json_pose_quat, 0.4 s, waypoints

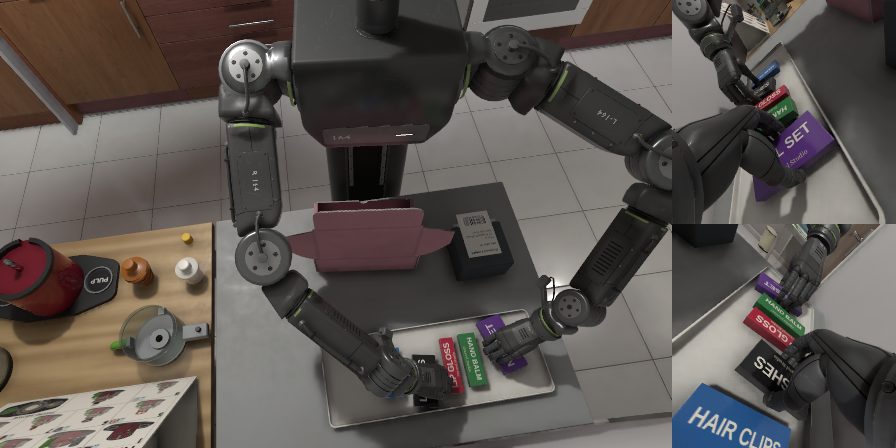R 512 96 19, 0 0 -100, 3 100 0, 45, tips 13 9 104, 18 67 105, 4 68 105, -11 67 102, -24 64 92. L 438 271 19, 0 0 -100, -32 95 0, 51, tips 14 -8 105, 18 -72 105, 3 -72 105, -11 -72 102, -24 -69 92. Base. Camera 639 -50 982, -47 -4 -88, 2 100 -5
{"right": {"position": [0.512, 0.096, 0.019], "rotation": [0.001, 0.017, 1.000, 0.001], "gripper": 0.045, "thumb": [0.013, 0.009, 0.104], "index": [0.018, 0.067, 0.105], "middle": [0.004, 0.068, 0.105], "ring": [-0.011, 0.067, 0.102], "little": [-0.024, 0.064, 0.092]}, "left": {"position": [0.438, 0.271, 0.019], "rotation": [0.002, 0.165, -0.986, 0.001], "gripper": 0.051, "thumb": [0.014, -0.008, 0.105], "index": [0.018, -0.072, 0.105], "middle": [0.003, -0.072, 0.105], "ring": [-0.011, -0.072, 0.102], "little": [-0.024, -0.069, 0.092]}, "base": [0.000, 0.000, 0.000]}

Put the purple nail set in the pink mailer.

{"right": {"position": [0.511, 0.063, 0.062], "rotation": [0.001, 0.013, 1.000, -0.002], "gripper": 0.031, "thumb": [0.013, 0.022, 0.103], "index": [0.018, 0.060, 0.104], "middle": [0.004, 0.064, 0.104], "ring": [-0.010, 0.066, 0.102], "little": [-0.023, 0.063, 0.092]}, "left": {"position": [0.433, 0.272, 0.068], "rotation": [0.000, 0.161, -0.987, 0.001], "gripper": 0.037, "thumb": [0.014, -0.021, 0.103], "index": [0.018, -0.066, 0.105], "middle": [0.003, -0.067, 0.104], "ring": [-0.010, -0.070, 0.102], "little": [-0.023, -0.069, 0.092]}}
